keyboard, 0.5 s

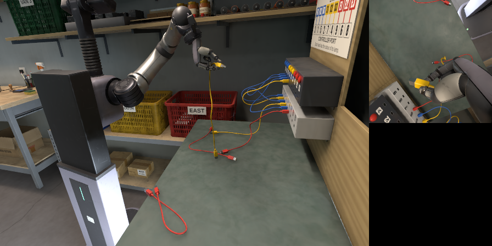R 107 105 750, 88 40 -24, -42 91 -2, 1, tips 13 30 104, 14 49 105, 6 38 53, -9 37 47. Base. Camera 521, -3 39 92, 100 7 0

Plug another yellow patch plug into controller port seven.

> d22 r29 w72 i7 q17 l14 x1 thumb -1 -11 7 index -2 10 7
